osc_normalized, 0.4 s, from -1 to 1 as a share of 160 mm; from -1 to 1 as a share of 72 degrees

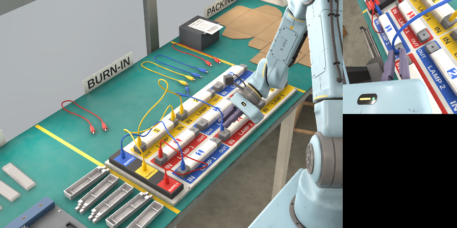R 431 -115 883, 29 80 -53, 94 -35 -1, 10. Base. Camera -180 797 1750, 53 -59 -61, -77 -64 -4

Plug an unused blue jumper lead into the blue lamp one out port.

[-0.001, -0.002, -0.012, 0.000, 0.000, 0.000, 0.84, 0.000, 0.000, 0.000]
